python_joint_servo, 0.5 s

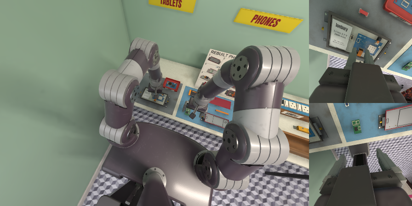R joints -19 23 22 122 0 13 19, 337 -91 165, 0 0 -100, 0 -100 0, 94. L joints -2 31 48 84 0 16 14, 418 178 67, 1 0 -100, 21 -98 0, 26. Torso joints 810. Camera 0 23 842, 41 16 -90, 36 -93 0
right.servo_j([-0.339, 0.399, 0.384, 2.130, -0.001, 0.228, 0.340])
right.gripper.move(0.094)
left.servo_j([-0.031, 0.546, 0.844, 1.461, -0.004, 0.282, 0.245])
left.gripper.move(0.026)
torso.move(0.810)

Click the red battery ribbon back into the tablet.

left.servo_j([0.020, 0.695, 0.719, 1.274, 0.000, 0.440, 1.026])
